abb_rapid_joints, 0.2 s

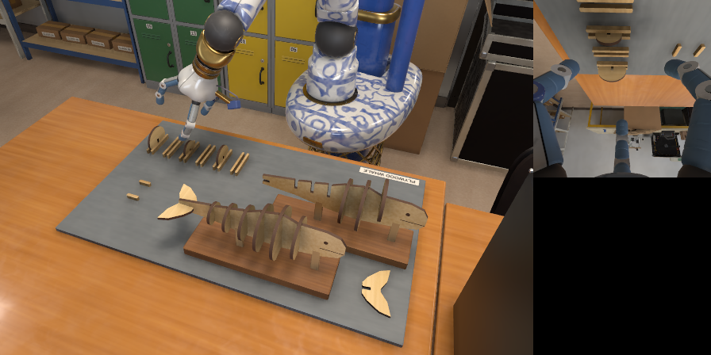R joints -12 17 -25 115 -31 42 28, 476 -183 152, 10 -48 -87, 94 -23 24, 107, tips 0 -62 147, 53 31 147, -53 30 147. Torso joints 407. Base. Camera 1045 424 686, -62 -41 -67, -55 84 -1
MoveAbsJ [-12.2,16.8,-24.5,114.7,-30.7,42.4,27.9], vmax, fine, tool0;
g_MoveTo 106.7;
Set_thumb [0.0,-61.6,146.6];
Set_index [53.0,30.8,147.0];
Set_middle [-53.1,30.4,146.6];
Set_torso [407.3];
Set_base [0.0,0.0,0.0];

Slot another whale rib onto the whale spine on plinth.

MoveAbsJ [-5.3,20.5,-25.4,113.7,-29.1,36.2,21.5], vmax, fine, tool0;
g_MoveTo 106.4;
Set_thumb [0.0,-61.1,146.5];
Set_index [53.2,30.7,146.9];
Set_middle [-53.3,30.5,147.1];
Set_base [0.0,-0.1,0.0];
